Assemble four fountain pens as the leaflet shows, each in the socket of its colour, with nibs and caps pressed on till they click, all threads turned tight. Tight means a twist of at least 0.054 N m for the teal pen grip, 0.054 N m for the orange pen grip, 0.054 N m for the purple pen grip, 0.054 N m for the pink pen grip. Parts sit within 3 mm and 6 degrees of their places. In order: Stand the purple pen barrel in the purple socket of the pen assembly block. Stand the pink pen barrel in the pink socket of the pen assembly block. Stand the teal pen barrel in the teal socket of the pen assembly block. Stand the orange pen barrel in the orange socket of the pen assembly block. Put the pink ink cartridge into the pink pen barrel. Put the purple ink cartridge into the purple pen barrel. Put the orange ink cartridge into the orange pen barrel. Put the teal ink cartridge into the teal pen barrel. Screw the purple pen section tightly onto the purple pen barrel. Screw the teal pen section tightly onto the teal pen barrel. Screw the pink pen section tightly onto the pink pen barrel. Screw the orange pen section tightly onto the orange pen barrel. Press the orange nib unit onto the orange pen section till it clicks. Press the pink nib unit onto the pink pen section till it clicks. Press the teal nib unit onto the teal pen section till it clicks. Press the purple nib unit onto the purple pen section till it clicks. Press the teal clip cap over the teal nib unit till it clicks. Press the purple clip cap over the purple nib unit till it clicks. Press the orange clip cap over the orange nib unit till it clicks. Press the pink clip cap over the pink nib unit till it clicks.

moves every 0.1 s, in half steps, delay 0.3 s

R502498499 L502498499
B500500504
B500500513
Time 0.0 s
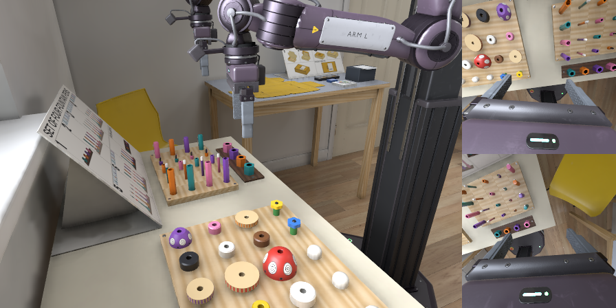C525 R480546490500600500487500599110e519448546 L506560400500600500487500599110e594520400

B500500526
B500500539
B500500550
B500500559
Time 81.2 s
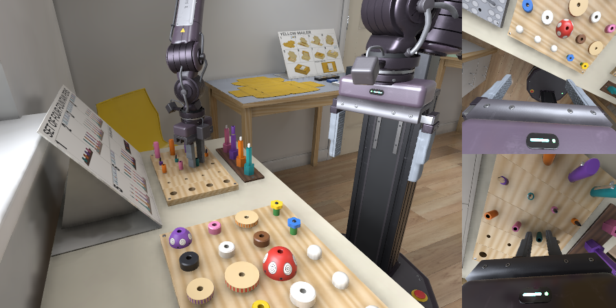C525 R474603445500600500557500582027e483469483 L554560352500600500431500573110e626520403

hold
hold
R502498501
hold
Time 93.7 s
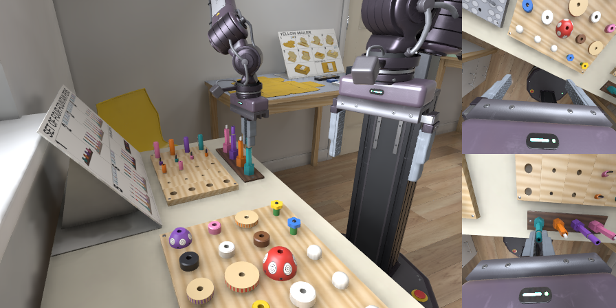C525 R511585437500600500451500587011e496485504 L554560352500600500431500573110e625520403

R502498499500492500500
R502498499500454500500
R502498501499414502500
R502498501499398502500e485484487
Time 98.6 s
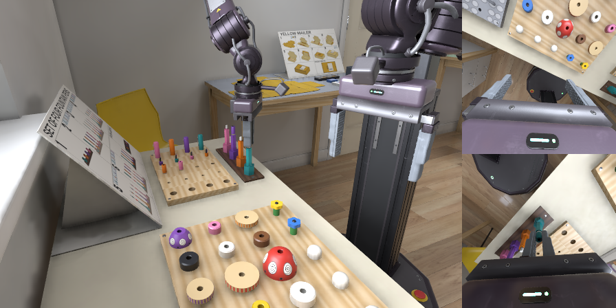C525 R511586437500600500459500409011e489477498 L554560352500600500431500573110e625520403

R504500499500606500500
R502500499500606500500
R502500499500606500500e509512507
R502500499498606499500
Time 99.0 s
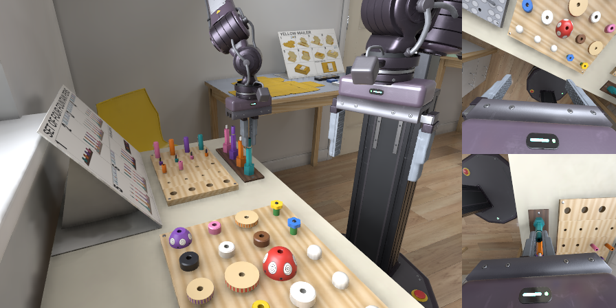C525 R511586437500600500405500468011e491480500 L554560352500600500431500573110e625520403

R502500499498606499500
R502500501500606500500
R502500499500600500510e507510504
R502500499498562499508
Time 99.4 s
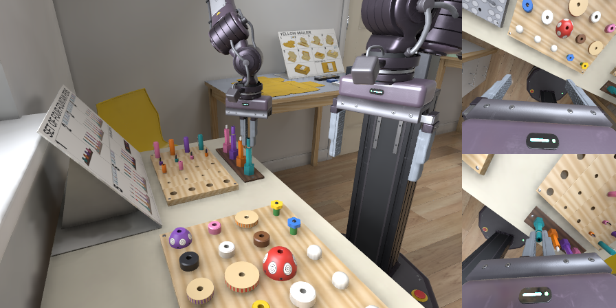C525 R511586437500600500412500547011e494483503 L554560352500600500431500573110e625520403

hold
R502498501500502500500
R502498501500492500500
R502498499500454500500
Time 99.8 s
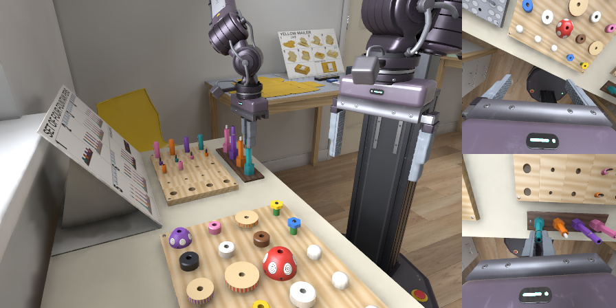C525 R511586437500600500452500588019e495485504 L554560352500600500431500573110e625520403

R502498501500414500500
R502498501500396500500
R502498501499394502500
R502498501499394502500
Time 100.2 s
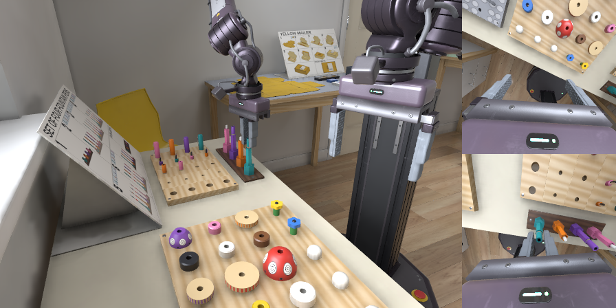C525 R511586437500600500433500574019e495485504 L554560352500600500431500573110e625520403

R502500501500394500500e486486484
R502500499500394500500
R502498499500394500500
R504498501500394500500
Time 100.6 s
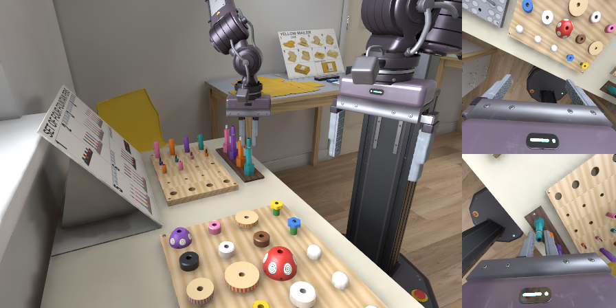C525 R511586437500600500400500501019e493482502 L554560352500600500431500573110e625520403

R502498501500394500500
R502498501500394500500e486484484
R502498499499394502500
R502498499499394502500
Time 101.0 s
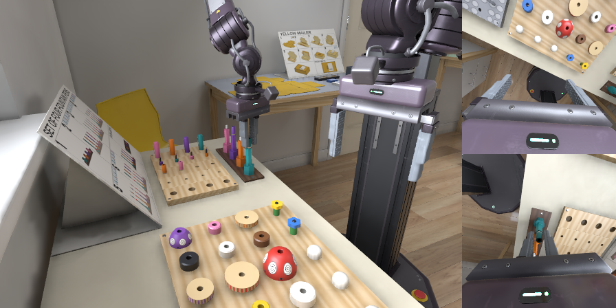C525 R511586437501600500431500428019e490479500 L554560352500600500431500573110e625520403

R504498501500394500500
R504498501500394500500
R502500501500392500500
R502500501500394500500e489484480
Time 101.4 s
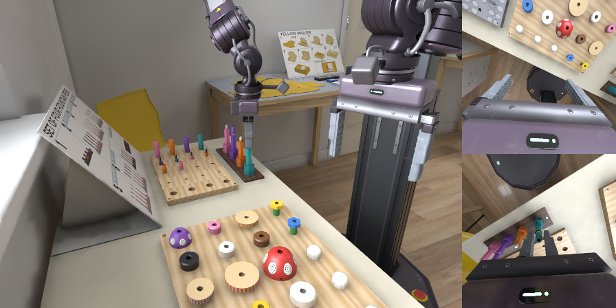C525 R511586437500600500505500400019e488476497 L554560352500600500431500573110e625520403

R502498499500394500500
R502498499500394500500
R502498501500394500500
R502498501500394500500
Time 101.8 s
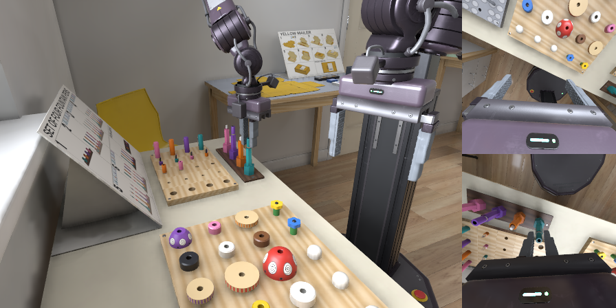C525 R511586437500600500577500436019e486473494 L554560352500600500431500573110e625520403

R504498501500394500500e489482478
R502498501500394500500
R500498500500402500481
R502498499500440500500
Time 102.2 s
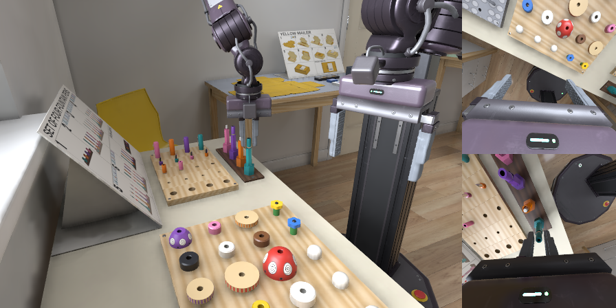C525 R511586437500600501599500513019e484470490 L554560352500600500431500573110e625520403

R504498499500480500500
hold
hold
hold
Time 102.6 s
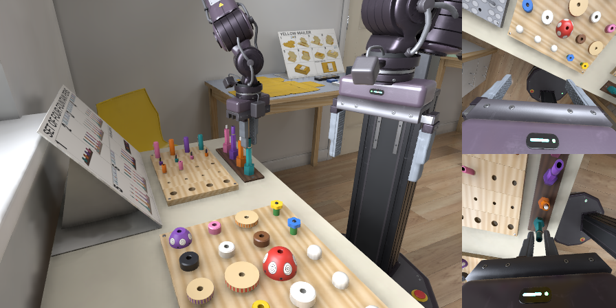C525 R511586437500600501576500565019e482467486 L554560352500600500431500573110e625520403

hold
hold
R502500501500544500500
R502500501500590500500
R501500502499606502500
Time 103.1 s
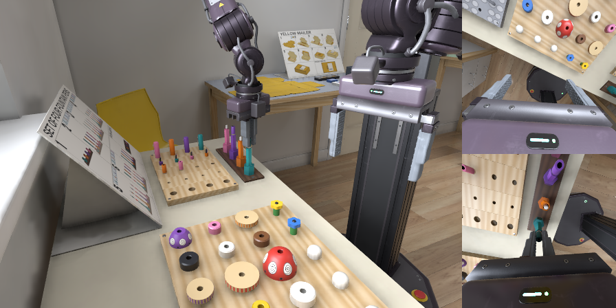C525 R511586437500600501576500565011e482467486 L554560352500600500431500573110e625520403

R501500502499606502500e506514514
R502500501500606500500
R504500501500606500500
R504500501500606500500
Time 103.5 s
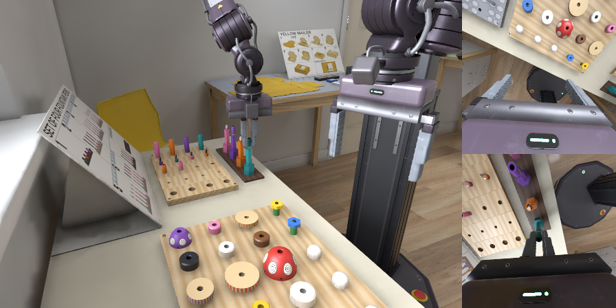C525 R511586437500600500600500506011e484470490 L554560352500600500431500573110e625520403

R504500501500606500500
R504500501500606500500
R504500501500606500500e507512506
R504500501501606498500
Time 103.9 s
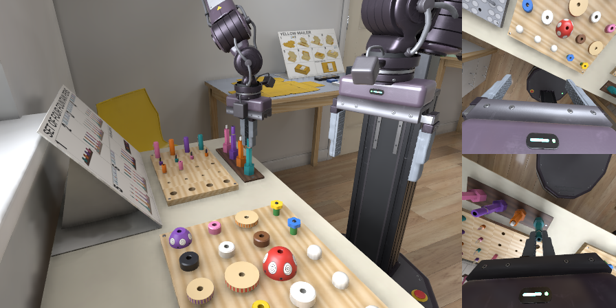C525 R511586437500600500572500431011e486473494 L554560352500600500431500573110e625520403

R504500501501606498500
R504500499501606498500
R504500499501606498500
R504500499500606500500
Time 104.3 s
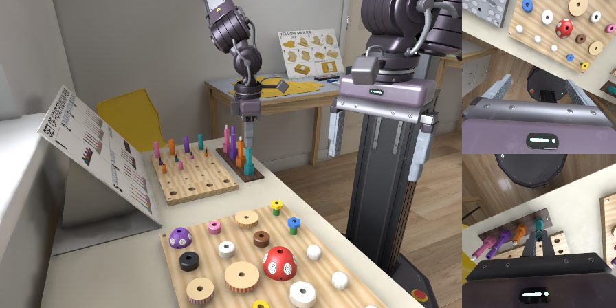C525 R511586437500600500499500400011e487476497 L554560352500600500431500573110e625520403

R504500499500606500500e509512505
R504500499501606498500
R502500499501608498500
R502500499500606500500
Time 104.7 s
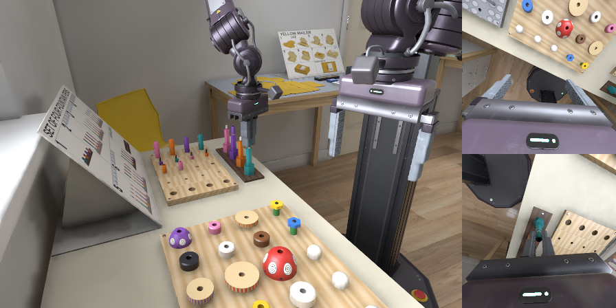C525 R511586437500600500426499433011e490479500 L554560352500600500431500573110e625520403

R502500499500606500500
R502500499498606499500e509510507
R502500499498606499500
R502500499500608500500
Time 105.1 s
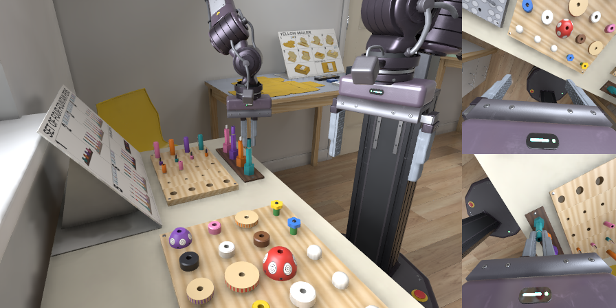C525 R511586437500600500400500508011e492482502 L554560352500600500431500573110e625520403

R502500501500602500500
R502500501500562500500
R502500501500522500500
hold
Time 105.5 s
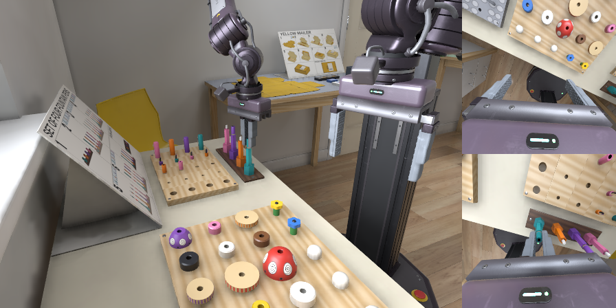C525 R511586437500600500437500578012e495485504 L554560352500600500431500573110e625520403

hold
R502500501500488500500
R502500501500478500516
R502500501500482500500
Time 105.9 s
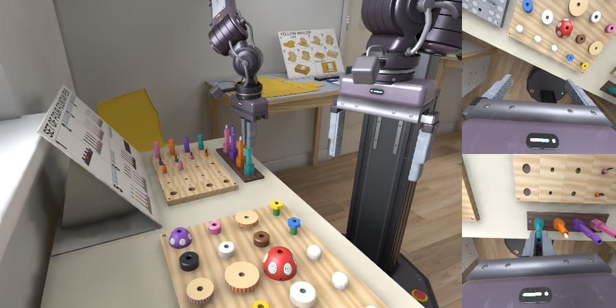C525 R511586437500600500452500588011e496486505 L554560352500600500431500573110e625520403

hold
R502498499
R502494499500494500500
R502474499500454500500e487482494
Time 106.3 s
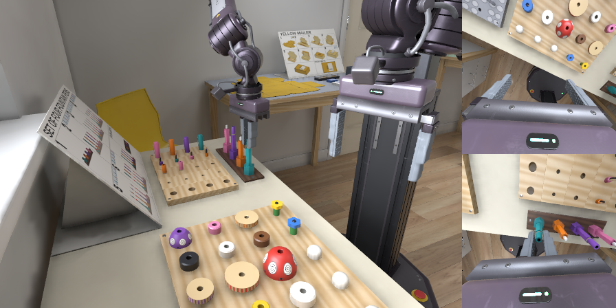C525 R511586437500600500442500582024e496485504 L554560352500600500431500573110e625520403

R500454500500414500500e478470496
R491454502500396500500e480468499
R481464503500394500500
R466476503500394500500
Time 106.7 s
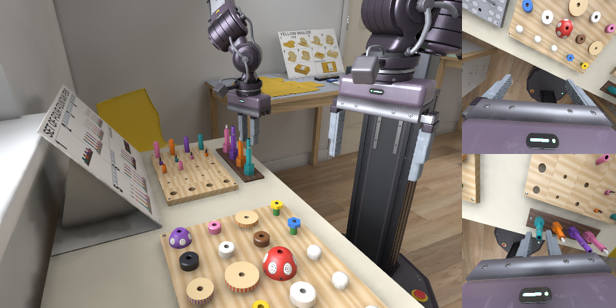C525 R511582437500600500424500565027e495484504 L554560352500600500431500573110e625520403

R455490504499394502500
R448498502499394502500
R447504504500392500500
R449508505500392500500
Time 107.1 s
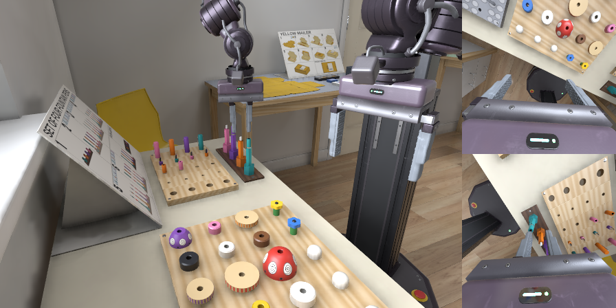C525 R505576438500600500401500490027e491477505 L554560352500600500431500573110e625520403

R449512503499392502500e489484489
R451514503499394502500
R451516503500394500500
R451518505500392500500
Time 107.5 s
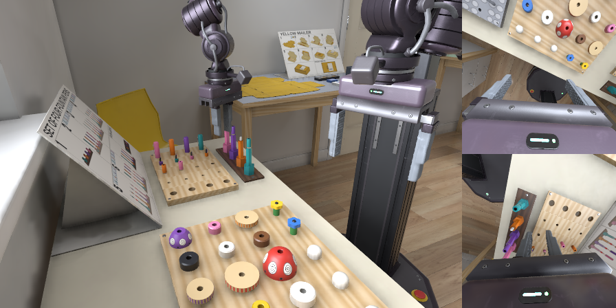C525 R493577438501600500440500420027e489473505 L554560352500600500431500573110e625520403

R451518503499392502500
R453520504499394502500
R455524504500394500500
R456526502500392500500e490496468
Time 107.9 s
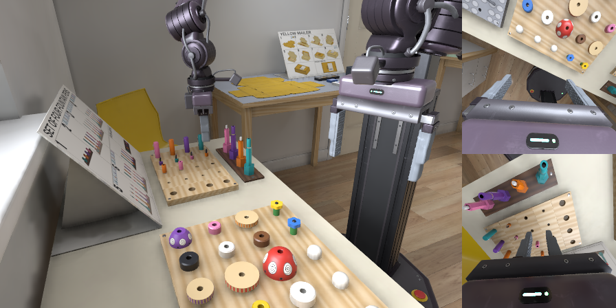C525 R481582439501600500518500402027e487471502 L554560352500600500431500573110e625520403

R458528503499392502500e489496464
R460532503499394502500
R466536503500394500500
R477534502500392500500
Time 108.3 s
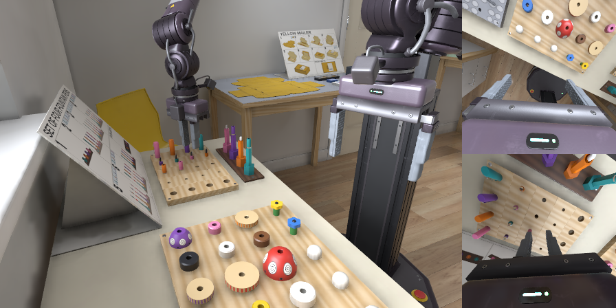C525 R470588440500600500585500447027e485470496 L554560352500600500431500573110e625520403

R489530501499392502500
R498536501499394502500
R502540501500402500500
R502526499500438500500
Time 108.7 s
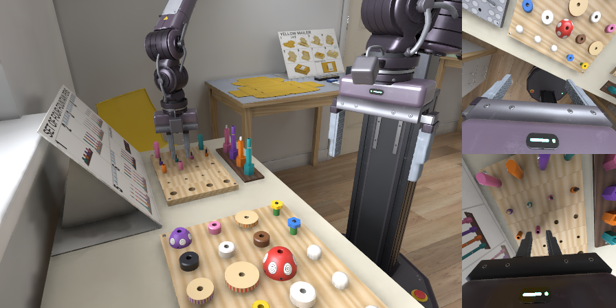C525 R463596441500600501597500526027e484471488 L554560352500600500431500573110e625520403

hold
hold
R503496503500500500500
hold
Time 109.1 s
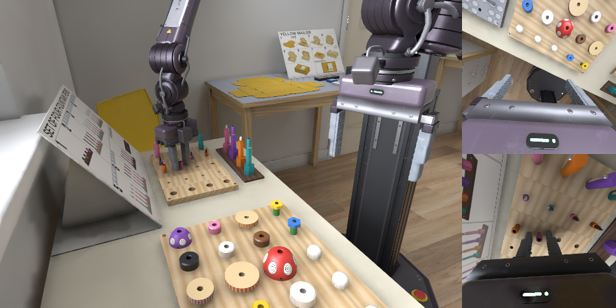C525 R463603440500600500566500575027e484473481 L554560352500600500431500573110e625520403

hold
R502498499500500500473
hold
hold
hold
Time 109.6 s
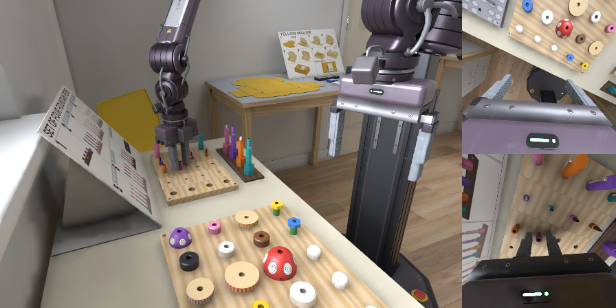C525 R463603441500600500566500575027e484473481 L554560352500600500431500573110e625520403

hold
hold
R504492501
R504454501
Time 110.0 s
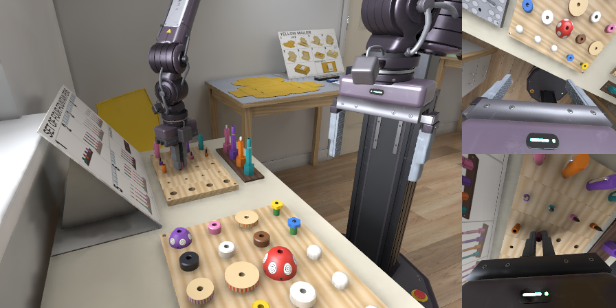C525 R463603441500600500566500575011e484473481 L554560352500600500431500573110e625520403

R505414504
R521404522
R542414545
R556430559
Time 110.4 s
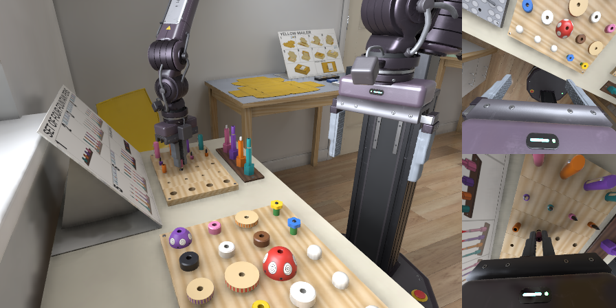C525 R463599441500600500566500575011e483470483 L553560352500600500431500573110e625520403

R566444570
R572456576
R574466579
R576478579
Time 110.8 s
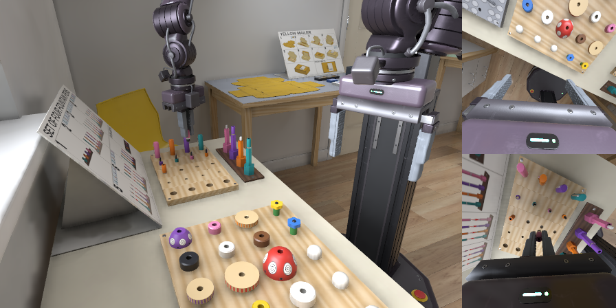C525 R471580449500600500566500575011e483458501 L554560352500600500431500573110e625520403

R574492579
R558512562
R541530540
R521530520
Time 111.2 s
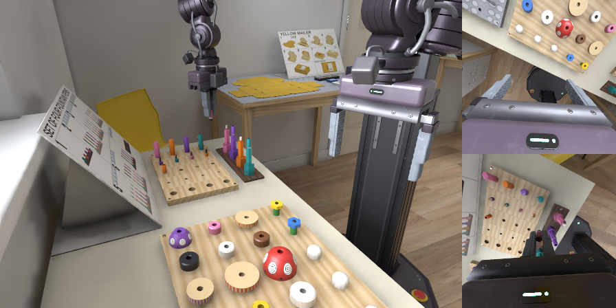C525 R487572466500600500566500575011e492452521 L554560352500600500431500573110e625520403

R507522506
R502512501
hold
hold
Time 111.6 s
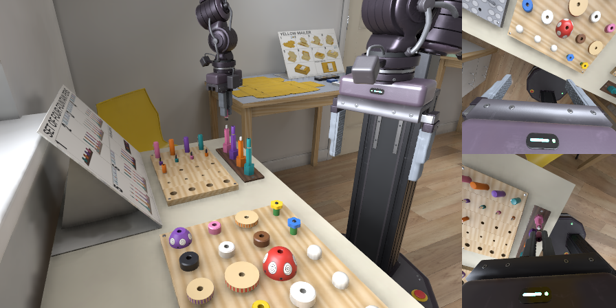C525 R496577476500600500566500575011e496451527 L554560352500600500431500573110e625520403

R504508501
R502518499
R501524498
R502528501
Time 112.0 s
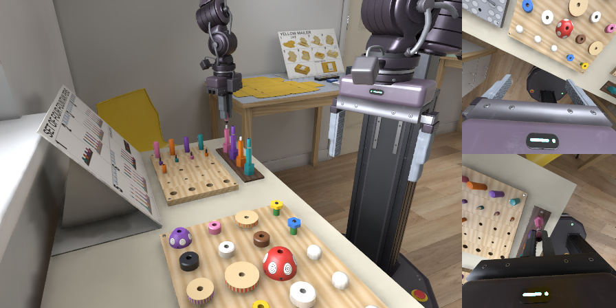C525 R496579476500600500566500575011e496452526 L554560352500600500431500573110e625520403

R503530503
R500508500
hold
hold
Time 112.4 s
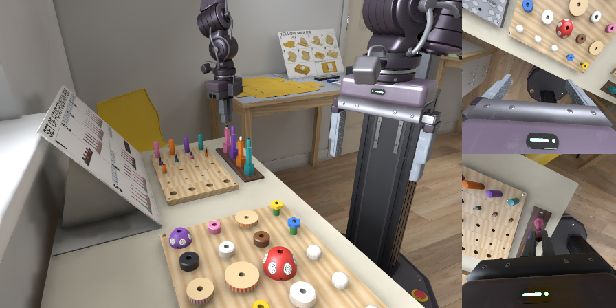C525 R496584476500600500566500575011e493454523 L554560352500600500431500573110e625520403

R502502501500550500500
R502502501500600500500
R502502501500616500500
R502502501500616500500
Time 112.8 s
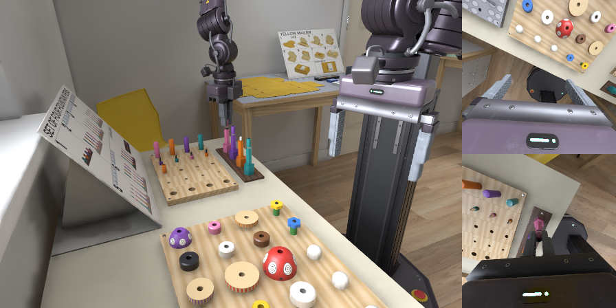C525 R496584476500600500566500575011e493455522 L554560352500600500431500573110e625520403

R502502501500618500500
R504502501500618500500
R504502501500616500500
R502502501500616500500e497502495
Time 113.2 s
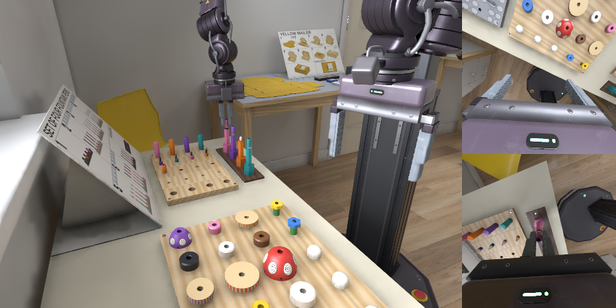C525 R496584476500600500600500503011e494455523 L554560352500600500431500573110e625520403

R502502501500618500500
R502500501500618500500
R502500501500618500500
R502500501500618500500
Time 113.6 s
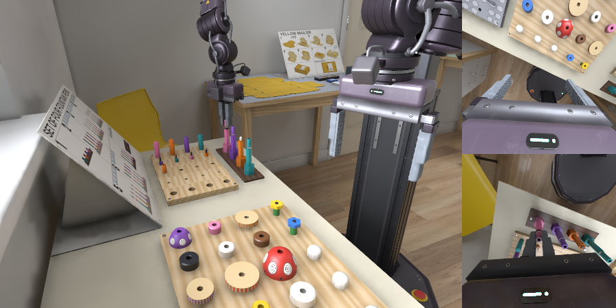C525 R496585476500600500565500424011e494455523 L554560352500600500431500573110e625520403

R504500501500618500500
R502500501500616500500
R502500501500616500500
R502500501500618500500
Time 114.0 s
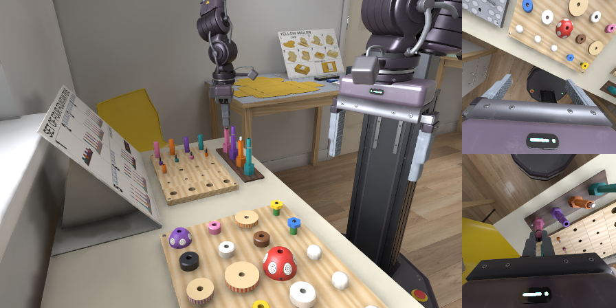C525 R496585476500600500482500402011e495456524 L554560352500600500431500573110e625520403

R502500501500618500500e497502495
R502500501500618500500
R502500501500618500500
R502500501500616500500
